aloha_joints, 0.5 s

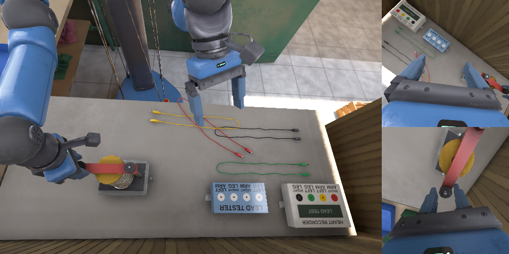R joints 1 45 59 0 -104 73, 679 -223 262, 0 0 -100, 96 29 0, 41. L joints -12 35 101 -13 -102 -164, 685 140 425, 58 10 -81, 18 -98 1, 94. Torso joints 833. Camera 835 -9 780, -33 20 -92, 29 95 10
[-0.204, 0.613, 1.766, -0.224, -1.777, -2.866, 1.00, 0.010, 0.780, 1.035, -0.003, -1.811, 1.268, 0.43, 0.833]

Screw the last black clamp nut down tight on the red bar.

[-0.205, 0.612, 1.768, -0.224, -1.778, -2.866, 1.00, 0.012, 0.778, 1.040, -0.001, -1.813, 0.779, 0.01, 0.833]
